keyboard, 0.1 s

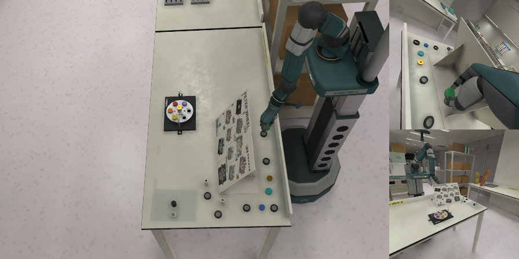R 256 1497 913, 2 100 1, -76 2 -65, 12, tips 15 27 124, 15 64 125, 7 44 63. Base. Camera 2565, -5 85 52, 100 6 0

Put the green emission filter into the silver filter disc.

> a3 r23 w2 l1 x12
